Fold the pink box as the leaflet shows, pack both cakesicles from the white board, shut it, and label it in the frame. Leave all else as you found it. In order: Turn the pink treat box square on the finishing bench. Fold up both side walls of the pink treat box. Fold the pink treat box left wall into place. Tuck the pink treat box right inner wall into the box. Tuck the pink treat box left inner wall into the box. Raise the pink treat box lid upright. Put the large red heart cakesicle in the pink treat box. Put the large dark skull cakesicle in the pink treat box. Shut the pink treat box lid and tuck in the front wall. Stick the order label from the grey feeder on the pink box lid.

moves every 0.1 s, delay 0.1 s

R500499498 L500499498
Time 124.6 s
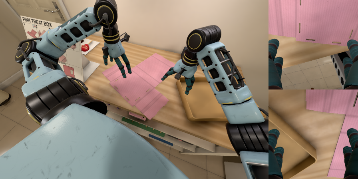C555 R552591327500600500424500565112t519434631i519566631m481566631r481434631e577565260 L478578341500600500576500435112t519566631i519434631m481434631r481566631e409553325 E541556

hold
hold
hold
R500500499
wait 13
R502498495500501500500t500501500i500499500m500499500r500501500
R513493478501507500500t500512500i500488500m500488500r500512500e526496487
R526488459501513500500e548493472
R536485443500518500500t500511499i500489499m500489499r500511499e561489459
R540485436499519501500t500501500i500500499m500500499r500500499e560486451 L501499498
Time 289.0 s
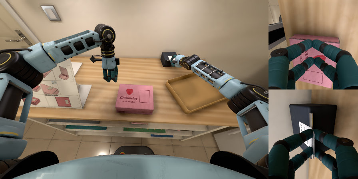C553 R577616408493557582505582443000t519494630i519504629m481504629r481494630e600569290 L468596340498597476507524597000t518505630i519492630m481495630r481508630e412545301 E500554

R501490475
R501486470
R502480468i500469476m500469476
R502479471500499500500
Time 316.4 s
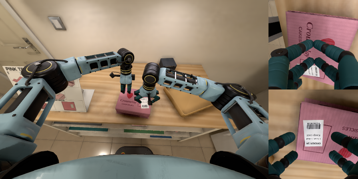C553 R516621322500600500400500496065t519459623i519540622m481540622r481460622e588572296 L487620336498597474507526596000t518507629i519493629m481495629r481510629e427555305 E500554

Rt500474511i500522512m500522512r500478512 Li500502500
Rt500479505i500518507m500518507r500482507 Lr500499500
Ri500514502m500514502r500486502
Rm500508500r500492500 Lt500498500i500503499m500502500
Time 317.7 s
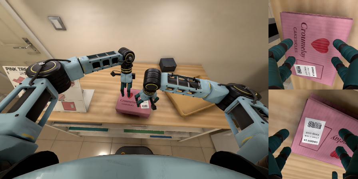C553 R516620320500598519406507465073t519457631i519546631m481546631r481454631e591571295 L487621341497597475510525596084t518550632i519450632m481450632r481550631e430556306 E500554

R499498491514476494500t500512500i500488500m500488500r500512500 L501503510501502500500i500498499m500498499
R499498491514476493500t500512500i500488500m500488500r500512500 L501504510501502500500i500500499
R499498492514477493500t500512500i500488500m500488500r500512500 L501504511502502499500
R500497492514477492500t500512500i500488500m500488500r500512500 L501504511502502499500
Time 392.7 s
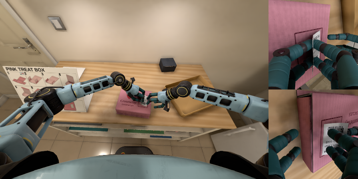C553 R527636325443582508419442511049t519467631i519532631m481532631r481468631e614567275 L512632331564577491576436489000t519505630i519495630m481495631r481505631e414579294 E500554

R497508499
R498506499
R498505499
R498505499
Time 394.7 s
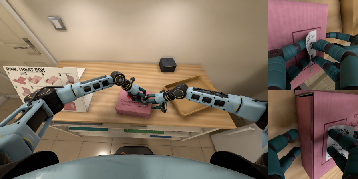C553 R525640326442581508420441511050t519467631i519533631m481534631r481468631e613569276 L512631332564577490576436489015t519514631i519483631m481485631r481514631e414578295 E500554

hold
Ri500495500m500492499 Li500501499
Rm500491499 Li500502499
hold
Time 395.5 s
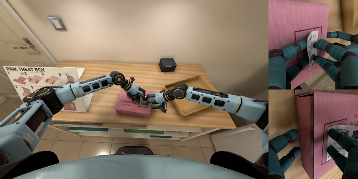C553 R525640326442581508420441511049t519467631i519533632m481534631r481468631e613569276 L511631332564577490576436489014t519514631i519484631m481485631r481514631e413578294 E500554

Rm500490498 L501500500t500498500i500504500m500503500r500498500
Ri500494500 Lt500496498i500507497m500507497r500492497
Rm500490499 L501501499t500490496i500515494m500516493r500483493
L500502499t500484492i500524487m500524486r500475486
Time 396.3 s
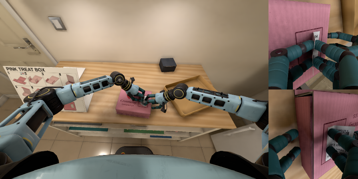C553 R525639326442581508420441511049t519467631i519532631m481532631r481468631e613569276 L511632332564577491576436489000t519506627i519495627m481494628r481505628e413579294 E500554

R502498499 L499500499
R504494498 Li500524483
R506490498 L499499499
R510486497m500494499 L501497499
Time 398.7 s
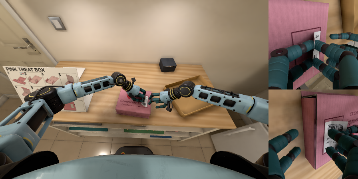C553 R529635324443582508419442511049t519467631i519532631m481532630r481468631e616566273 L513632331564577491576436489000t519506627i519495627m481494628r481505628e414578295 E500554

R491511500
R495509500
R497508499
R498507499
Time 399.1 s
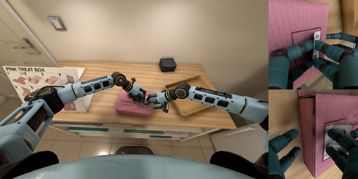C553 R527639324443582508419442511049t519467631i519532631m481532630r481468631e614568274 L513632331564577491576436489000t519506627i519495627m481494628r481505628e414578295 E500554

R499506499
R499505499m500500501
R499505499
R499503499i500498501
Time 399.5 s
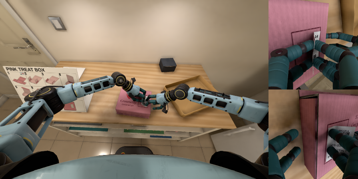C553 R527640325442581508420442511051t519467631i519534630m481534631r481468631e614569275 L513632331564577491576436489000t519506627i519495627m481495628r481505628e414578295 E500554

R499500499
R499496499i500497501m500497501
R500493501i500496501
R501490503m500497500
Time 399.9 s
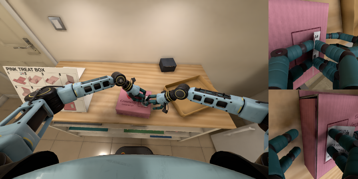C553 R527638325443582508419442511048t519467631i519532632m481532632r481468631e614568274 L513632331564577490576436489000t519506627i519495627m481494628r481505628e414578295 E500554

R502491510i500498500
R503494516i500500499m500500499 Li500523484m500526481r500473480
R501499516i500501499
R500503512m500501500
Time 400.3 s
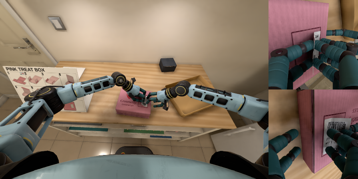C553 R528637329443582508419442511048t519467631i519531631m481532631r481468631e613568276 L513632331564577491576436489000t519506627i519495627m481494628r481505627e414578295 E500554

R499506505i500501500e495501507
R499508501
R499508499
R499507499
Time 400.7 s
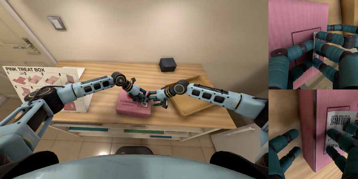C553 R528639331443582508419442511049t519467631i519532631m481533631r481468631e612568277 L513632331564577491576436489000t519506627i519495627m481495627r481505628e414578295 E500554

R499506499
hold
R498504499m500497500
Rm500496500
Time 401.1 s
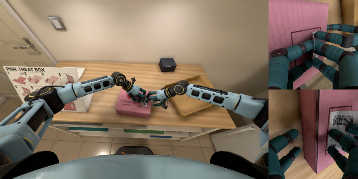C553 R528640331442581508420441511051t519467631i519534631m481535631r481468631e612569277 L513632331564577490576436489000t519506627i519495627m481495627r481505628e414578295 E500554

Ri500497500
Rm500495500
Ri500496500 L499499499500501499500t500487493i500521487m500524484r500475483
Ri500496501m500494500 L498498500500501497500t500489494i500519488m500522485r500477484
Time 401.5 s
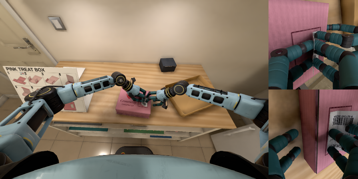C553 R528640331442581508420441511050t519467631i519534631m481535631r481468631e612569277 L513632331564576490576436489000t519506627i519495627m481495627r481505628e414578295 E500554

L498498500500500495500t500493497i500513493m500516491r500483490
Rm500494500 L497497500500500494500t500497499i500507496m500511494r500488493
L496497500500500494500t500498499i500504498m500506497r500494497
Ri500495500m500493500 L496497500t500499500i500501500m500501500r500499500
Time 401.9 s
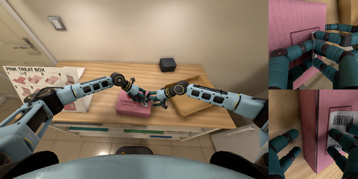C553 R527640331442581508420441511051t519467631i519534631m481535631r481468631e612569277 L512631331568573490572431489000t519507628i519494628m481494628r481505628e413579294 E500554

L497497499500500497500t500500499i500500499m500500499r500501500
Ri500494500m500492500 L497497499i500500499m500500499
Ri500494500 L497498500500500500500m500501499
Ri500493500 L496498500500500502500r500499499
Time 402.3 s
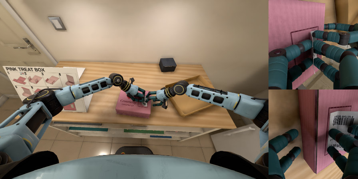C553 R527640331442581508420441511050t519467631i519534631m481534631r481468631e612569277 L512631331569571489570430489000t519506627i519491629m481492628r481507628e412580293 E500554

Rm500491499 L495499500501500505500i500504498
L494499500501500507500m500502499r500498499
Ri500493500 L495498500501500507500i500505497
Rm500490499 Li500506497
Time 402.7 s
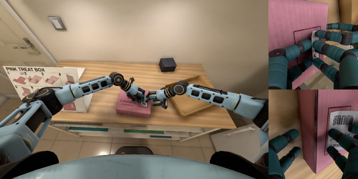C553 R527639331442581508420441511050t519467631i519534631m481534631r481468631e612569277 L511631331565576490575434489000t519507627i519491629m481492628r481507628e413578294 E500554

Ri500492500 Lm500503499r500498499
hold
Rm500489499 Li500506496r500497499
Ri500491499 Lt500499500i500506496
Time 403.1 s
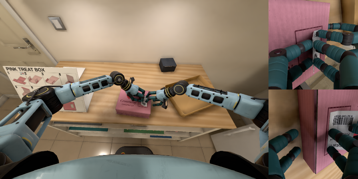C553 R527639331442581508420441511050t519467631i519534631m481534631r481468631e612569277 L511631331563577490576436488000t519507627i519492628m481493628r481507628e413577295 E500554

Li500506496
L499498500m500503499
Rm500489498 L499497500t500501500i500504497m500501499r500499499
hold
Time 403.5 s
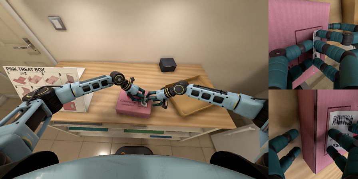C553 R527639331442581509420441511049t519467631i519533631m481533631r481468631e612569277 L511631331563577490576436488000t519508628i519493627m481493628r481507628e413577295 E500554

Ri500491499m500489498 Lm500500499
L499498500i500503497
Lr500499499
hold
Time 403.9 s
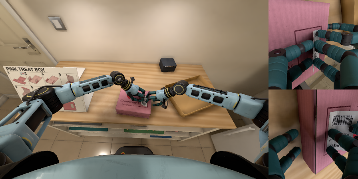C553 R527639331442581509420441511049t519467631i519533631m481533631r481468631e612569278 L511631331563577490576436488000t519508628i519493627m481492627r481507628e413577295 E500554

Li500503498
Lr500500499
Li500502499
Rm500489499
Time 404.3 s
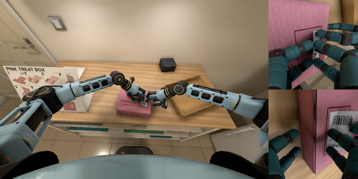C553 R527639331442581509420441511049t519467631i519533631m481532631r481468631e612569278 L511631331563577490576436488000t519508628i519493627m481492627r481508627e413577295 E500554

Lm500500499
Lm500499500r500500501
Ri500491500
Lt500502500i500499500m500497501r500503501
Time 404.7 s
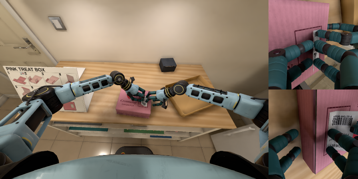C553 R527639331442581509420441511049t519467631i519532631m481532631r481468631e612569278 L511631331563577490576436488000t519508628i519493627m481491627r481508628e413577295 E500554

Li500498500
Lt500502500i500497500
hold
Lt500506502i500492502m500494502r500506502
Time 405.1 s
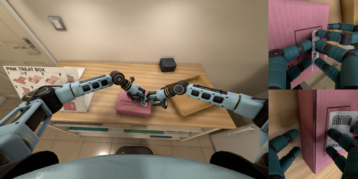C553 R527639331442581509420441511049t519467631i519532631m481532631r481468631e612569278 L511631331563577490576436488005t519511628i519490627m481489628r481510628e413577295 E500554

L499499500t500508502i500489503m500492502r500508502
Rm500490499 Lt500507502i500488503m500492502r500508502
Ri500492499 L498498500t500505502i500490503m500495502
Li500492502m500497501r500504501
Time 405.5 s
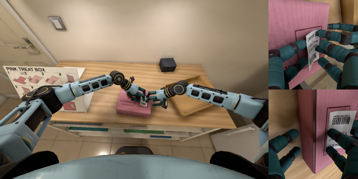C553 R527639331442581509420441511049t519467631i519532631m481532631r481468631e612569278 L511630332563577490576436488024t519519630i519478630m481481630r481518630e413577295 E500554

Li500495502m500498501
Li500501500
Li500503500
Ri500492499 Li500504499
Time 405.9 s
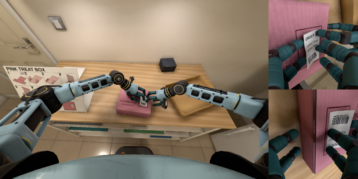C553 R527639331442581509420441511048t519467631i519532631m481532631r481468631e612569278 L510630332563577490576436488028t519520631i519476632m481480631r481520631e413577295 E500554

hold
hold
Li500501500
Rm500491499
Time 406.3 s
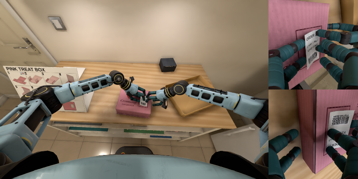C553 R527639331442581509420441511048t519467631i519532631m481532631r481468631e612569278 L510630332563577490576436488025t519520631i519479631m481479631r481520631e413577295 E500554

hold
L501500500
hold
hold
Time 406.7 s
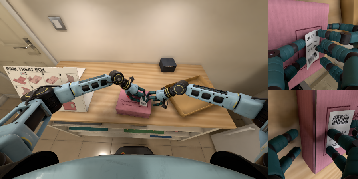C553 R527639331442581509420441511048t519467631i519532631m481532631r481468631e612569278 L511630332563577490576436488025t519520631i519479631m481479631r481520631e413577295 E500554

hold
L498500500
L497499500
Rm500491498 L496499500
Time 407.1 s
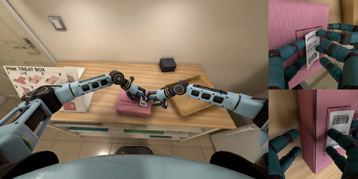C553 R527639331442581509420441511048t519467631i519532631m481532631r481468631e612569278 L510630332563577490576436488025t519520631i519479631m481479631r481520631e413577295 E500554

L495499500
Ri500493499 L495500500
L495500500
hold
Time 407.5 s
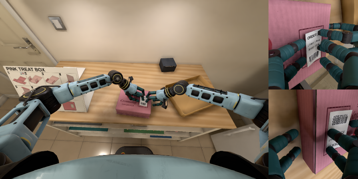C553 R527639331442581509420441511049t519467631i519532631m481532631r481468631e612569278 L508630332563577490576436489025t519520631i519479631m481479631r481520631e411577294 E500554

L498499500
Rm500492499
hold
hold
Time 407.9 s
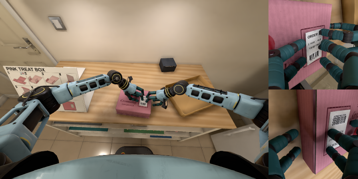C553 R527639331442581509420441511049t519467631i519532631m481532631r481468631e612569278 L508630332563577490576436489025t519520631i519479631m481479631r481520631e411577294 E500554

hold
Rm500492499
R501503499m500492500
R501500499
